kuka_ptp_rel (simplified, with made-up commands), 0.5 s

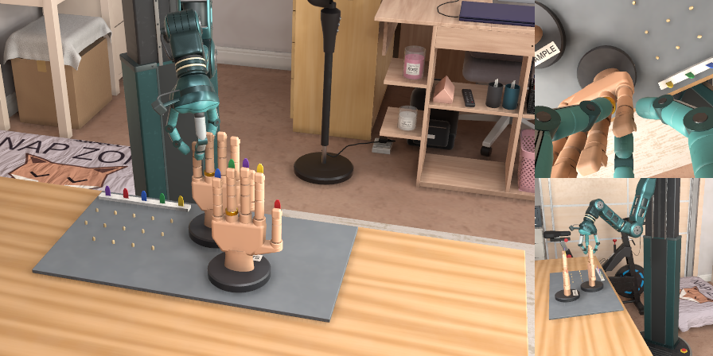R joints 30 12 119 11 -93 166, 431 -208 1056, 0 0 -100, -98 21 0, 27, tips 0 -22 152, 19 11 152, -19 11 152. Torso joints 832. Base. Camera 1778 -823 1792, -76 44 -48, 50 87 1

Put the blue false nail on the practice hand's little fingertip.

PTP_REL {A1 4.14, A2 1.78, A3 8.36, A4 3.00, A5 -10.45, A6 -0.57}
GRIP(14.6)
SET_thumb({thumb_x 0.0, thumb_y 6.1, thumb_z -1.0})
SET_index({index_x -7.2, index_y -4.7, index_z -2.1})
SET_middle({middle_x 7.1, middle_y -3.6, middle_z -2.0})
